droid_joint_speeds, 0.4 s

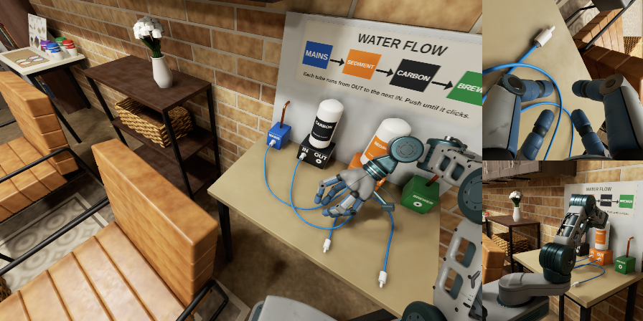R joints 43 -49 34 89 -78 60 -15, 442 118 94, -44 44 -78, 10 89 44, 42, tips 0 -30 158, 31 0 158, 0 30 158, -31 0 157. Torso joints 504. Base. Camera 11 200 657, 62 32 -72, 46 -89 0

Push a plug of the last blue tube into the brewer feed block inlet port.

[-0.59, 0.68, -0.02, 0.18, -0.23, 0.43, -0.50, 0.74, 0.000, 0.000, 0.000, 0.000, 0.000, 0.000, 0.000, 0.000, 0.000, 0.000, 0.000, 0.000, -0.005, 0.000, 0.000, 0.000]
